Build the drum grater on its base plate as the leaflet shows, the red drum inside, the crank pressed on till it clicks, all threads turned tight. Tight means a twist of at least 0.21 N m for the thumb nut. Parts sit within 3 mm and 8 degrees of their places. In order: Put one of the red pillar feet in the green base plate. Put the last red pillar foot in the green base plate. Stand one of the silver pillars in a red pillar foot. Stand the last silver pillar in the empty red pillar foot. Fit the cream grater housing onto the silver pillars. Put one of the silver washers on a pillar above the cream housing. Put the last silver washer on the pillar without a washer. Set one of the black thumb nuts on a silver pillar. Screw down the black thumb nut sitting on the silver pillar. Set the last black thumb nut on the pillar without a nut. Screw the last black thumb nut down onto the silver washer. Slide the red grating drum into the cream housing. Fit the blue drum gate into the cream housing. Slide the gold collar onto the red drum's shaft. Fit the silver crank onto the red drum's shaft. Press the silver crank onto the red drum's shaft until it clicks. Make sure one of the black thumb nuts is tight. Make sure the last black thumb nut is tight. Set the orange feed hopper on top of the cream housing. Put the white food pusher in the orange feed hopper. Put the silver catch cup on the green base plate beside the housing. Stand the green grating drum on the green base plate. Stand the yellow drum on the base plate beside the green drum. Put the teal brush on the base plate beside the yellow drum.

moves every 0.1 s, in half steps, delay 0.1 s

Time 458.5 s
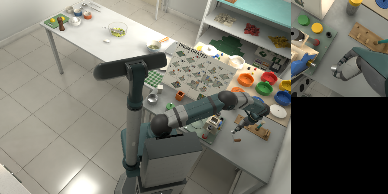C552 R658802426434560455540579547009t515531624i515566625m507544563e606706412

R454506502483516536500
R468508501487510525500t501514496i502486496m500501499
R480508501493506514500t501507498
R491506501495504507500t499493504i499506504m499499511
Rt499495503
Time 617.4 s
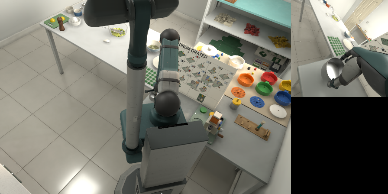C552 R533802500500600500507500600050t515501625i515590626m506544564e535661472

R599436479497528501500
R611452470500530500500
R617470460500532500500
R619484454500534500500
R620496446500534500500
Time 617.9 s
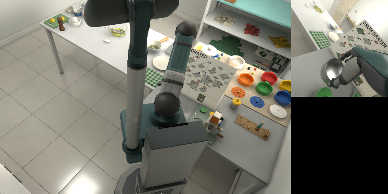C552 R557786494499600500531501595051t515501625i515590625m506545563e551646461

R616506438498534499500
R611518430498534499500
R605526423500534500500
R598534419500534500500
R592540417500534500500
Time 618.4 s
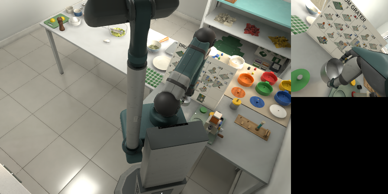C552 R585788479499600500558501581051t515501625i515590625m506545563e571647452

R585552414500534500500
R576562415500532500500
R560568424498526499500
R543568441498518499500
R526556463499512497500
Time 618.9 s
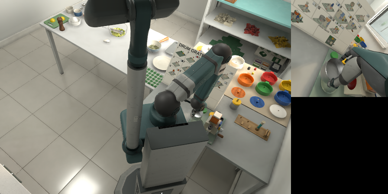C552 R605802458498600500579502562051t515501625i515590625m506545563e591661442

R511538481
R503520492
R501510496
hold
hold
